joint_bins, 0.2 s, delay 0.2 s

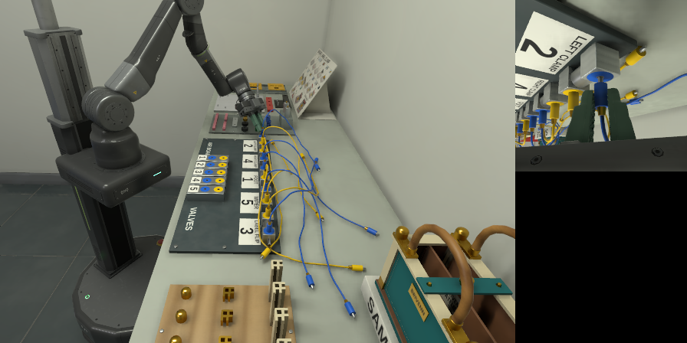R joints -81 52 93 -56 58 136, 330 465 67, 68 -20 -70, 26 97 -3, 13. Torso joints 490. Camera 946 -493 570, -46 71 -53, 82 57 4

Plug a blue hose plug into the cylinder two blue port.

129 132 127 126 126 131 0 128
